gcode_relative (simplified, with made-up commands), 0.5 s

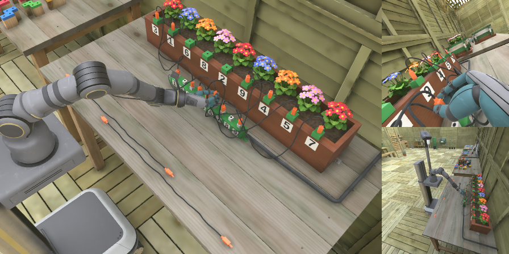R 656 -219 111, 97 -4 -25, -3 -100 4, 9, tips 13 26 104, 18 47 106, 4 48 105. Base. Camera 22 -801 1035, 40 45 -79, 75 -66 0

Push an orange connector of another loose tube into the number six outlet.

G91 G1 X-0.6 Y-1.3 Z0.0 A0.0 B0.0 C0.0 S0.0
